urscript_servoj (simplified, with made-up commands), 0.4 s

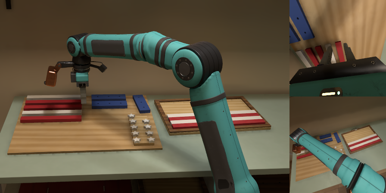R joints -57 22 81 0 80 -51, 500 668 107, -3 -5 -100, -95 -31 4, 37. Camera -910 201 823, 89 14 -43, 17 -98 5
servoj([-0.9896, 0.3823, 1.4172, -0.0016, 1.3937, -0.8974])
rq_move(168)

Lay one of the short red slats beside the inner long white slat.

servoj([-1.0899, 0.4986, 1.2763, -0.0186, 1.3824, -0.7849])
